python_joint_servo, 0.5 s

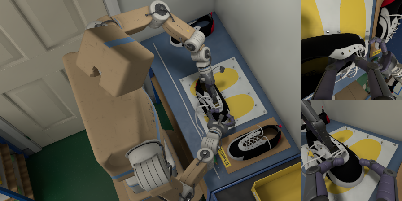R joints 6 11 -36 78 -15 -11 107, 426 -19 48, 61 65 -46, 68 -72 -12, 34, tips 0 -26 130, 0 25 131. L joints 68 21 -107 71 -32 12 -128, 409 57 68, 0 -59 -81, 3 -81 59, 0, tips 0 5 147, 0 -6 148. Torso joints 621. Base. Camera 51 -580 1660, 5 43 -90, 92 -37 -12
right.servo_j([0.111, 0.185, -0.631, 1.356, -0.269, -0.197, 1.861])
right.gripper.move(0.034)
right.move_thumb(0.000, -0.026, 0.130)
right.move_index(0.000, 0.025, 0.131)
left.servo_j([1.195, 0.360, -1.867, 1.245, -0.563, 0.202, -2.227])
left.gripper.move(0.000)
left.move_thumb(0.000, 0.005, 0.147)
left.move_index(0.000, -0.006, 0.148)
torso.move(0.621)
base.move(0.000, 0.000, 0.000)

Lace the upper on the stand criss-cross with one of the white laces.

right.servo_j([0.111, 0.183, -0.632, 1.349, -0.265, -0.193, 1.855])
left.servo_j([1.269, 0.406, -1.849, 1.399, -0.586, 0.138, -2.229])
left.move_thumb(0.000, -0.008, 0.141)
left.move_index(0.000, 0.013, 0.138)
